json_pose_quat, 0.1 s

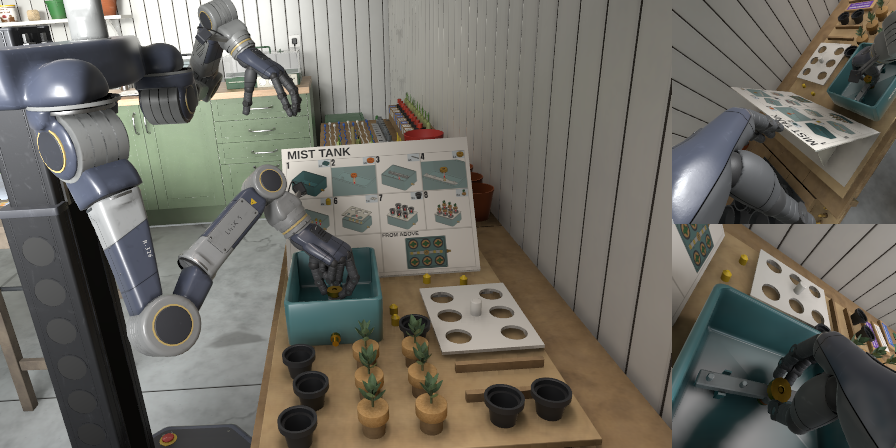R 435 -88 67, 1 0 -100, 96 -28 1, 22, tips 14 27 124, 24 65 125, 6 65 125, -10 42 56, -22 41 51. L 301 228 361, 0 0 -100, -92 40 0, 96, tips 15 12 123, 21 -106 124, 4 -106 125, -13 -107 122, -28 -104 102. Base. Camera 477 -1002 560, -3 93 -37, 100 1 -6
{"right": {"position": [0.435, -0.088, 0.067], "rotation": [0.002, 0.801, 0.599, 0.003], "gripper": 0.022, "thumb": [0.014, 0.027, 0.124], "index": [0.024, 0.065, 0.125], "middle": [0.006, 0.065, 0.125], "ring": [-0.010, 0.042, 0.056], "little": [-0.022, 0.041, 0.051]}, "left": {"position": [0.301, 0.228, 0.361], "rotation": [0.002, 0.550, -0.835, 0.001], "gripper": 0.096, "thumb": [0.015, 0.012, 0.123], "index": [0.021, -0.106, 0.124], "middle": [0.004, -0.106, 0.125], "ring": [-0.013, -0.107, 0.122], "little": [-0.028, -0.104, 0.102]}, "base": [0.000, 0.000, 0.000]}

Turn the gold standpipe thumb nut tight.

{"right": {"position": [0.435, -0.088, 0.068], "rotation": [0.001, 0.653, 0.757, -0.001], "gripper": 0.025, "thumb": [0.015, 0.026, 0.124], "index": [0.024, 0.068, 0.125], "middle": [0.006, 0.067, 0.125], "little": [-0.021, 0.041, 0.051]}, "left": {"position": [0.300, 0.227, 0.361]}}
